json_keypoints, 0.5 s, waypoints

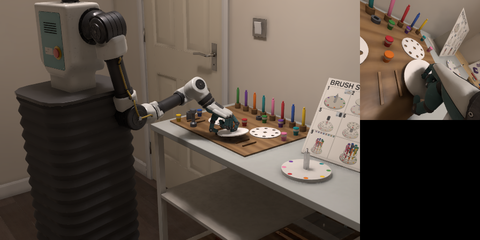R 447 -328 29, -2 -7 -100, 54 -84 5, 32, tips 16 15 109, 15 79 110, 7 44 70, -10 41 63, -21 39 56. Base. Camera -932 -1452 691, 67 67 -32, 70 -71 -3
{"arm": {"points": [449.7, -320.0, 148.3, 433.5, -306.6, 27.3, 461.4, -350.2, 29.8], "thumb": [15.8, 14.6, 108.8], "index": [15.5, 79.0, 109.5], "middle": [6.6, 43.8, 70.1], "ring": [-9.5, 40.9, 62.5], "little": [-21.1, 39.5, 56.5]}, "base": [0.0, 0.0, 0.000]}

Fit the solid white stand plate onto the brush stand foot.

{"arm": {"points": [438.0, -331.6, 155.7, 427.1, -323.7, 35.1, 445.8, -354.9, 36.8], "thumb": [15.9, 24.0, 106.8], "index": [16.6, 70.0, 107.6], "middle": [6.6, 43.8, 67.7], "ring": [-10.1, 41.0, 60.8], "little": [-21.1, 40.5, 55.4]}, "base": [0.0, -0.1, 0.000]}
